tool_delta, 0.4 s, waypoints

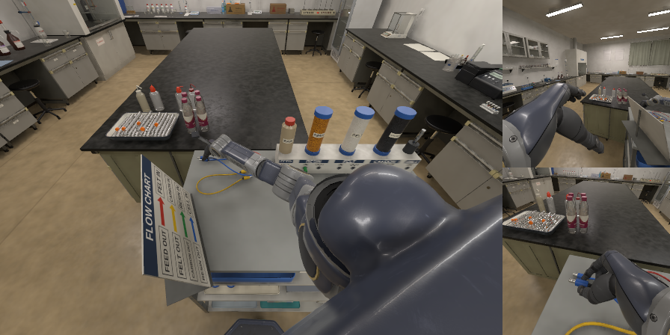R -217 621 669, -54 84 5, 9 0 100, 4, tips 16 33 125, 17 58 126, 7 45 63, -10 42 56, -22 42 51. L -479 241 -210, 28 61 74, 59 50 -64, 96, tips 15 12 123, 21 -106 124, 4 -106 125, -13 -107 122, -28 -104 102. Base. Head -42 46. Camera 692, 0 72 69, 100 0 0

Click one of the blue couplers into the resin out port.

R433487443487501524496t503525491i504476490m500500500r500502499l500500500 L500500500 E501500
